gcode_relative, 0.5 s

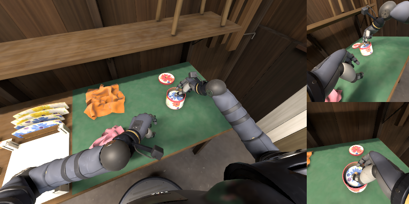R 538 -269 819, 26 55 -80, 91 -42 0, 15, tips 16 26 124, 15 68 125, 7 44 68, -10 41 60, -22 40 54. L 347 -86 848, 14 -42 -90, -88 37 -31, 16, tips 15 -25 125, 16 -69 126, 6 -43 74, -10 -40 66, -22 -39 59. Camera 122 -20 1318, 60 -16 -79, -27 -96 0

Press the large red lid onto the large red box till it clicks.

T1 G91 G1 X96.7 Y-10.4 Z-2.7 A7.1 B-3.4 C-3.7 S14.9
T1 M100 (thumb) -1.1 -0.1 0.0
T1 M100 (middle) -0.2 -1.1 3.3
T1 M100 (ring) 0.1 -0.9 3.5
T1 M100 (little) 0.6 -2.1 3.2
